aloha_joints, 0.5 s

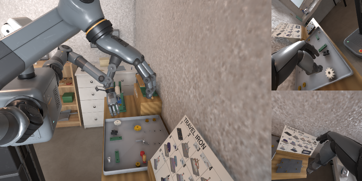R joints 39 122 10 120 110 -97 62, 412 -331 589, 0 0 -100, 91 -42 0, 96, tips 17 -13 122, 29 106 123, 6 107 125, -18 107 121. L joints 29 102 -49 132 117 -38 -70, 411 258 130, 17 2 -98, -1 100 2, 35, tips 17 -21 123, 26 -73 125, 6 -73 125, -15 -73 121. Torso joints 756. Base. Camera 339 -730 775, 20 88 -44, 97 -22 1
[0.514, 1.779, -0.863, 2.310, 2.050, -0.667, -1.218, 0.37, 0.017, -0.021, 0.123, 0.026, -0.073, 0.125, 0.006, -0.073, 0.125, -0.015, -0.073, 0.121, 0.683, 2.122, 0.174, 2.095, 1.928, -1.686, 1.078, 1.00, 0.017, -0.013, 0.122, 0.029, 0.106, 0.123, 0.006, 0.107, 0.125, -0.018, 0.107, 0.121, 0.756, 0.000, 0.000, 0.000]

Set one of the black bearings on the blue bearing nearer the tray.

[0.525, 1.469, -0.962, 2.285, 1.750, -0.802, -1.296, 0.37, 0.017, -0.021, 0.123, 0.026, -0.073, 0.125, 0.006, -0.073, 0.125, -0.015, -0.072, 0.121, 0.688, 2.120, 0.172, 2.097, 1.928, -1.689, 1.080, 1.00, 0.017, -0.013, 0.122, 0.029, 0.106, 0.124, 0.006, 0.107, 0.125, -0.018, 0.107, 0.121, 0.756, 0.000, 0.000, 0.000]
